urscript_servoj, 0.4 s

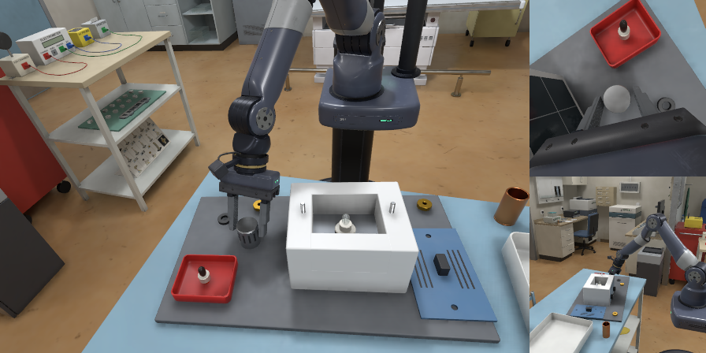R joints 22 53 80 15 24 -26, 620 -199 856, 42 -6 -90, -14 -99 -1, 55. Torso joints 507. Base. Camera 1026 -7 1345, -73 -25 -63, -23 97 -12
servoj([0.3812, 0.9211, 1.3878, 0.2642, 0.4155, -0.4566])
rq_move(126)
set_torso([0.507])
set_base([0.000, 0.000, 0.0000])

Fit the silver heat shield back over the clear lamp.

servoj([0.3814, 0.9237, 1.3888, 0.2666, 0.4102, -0.4595])
rq_move(168)
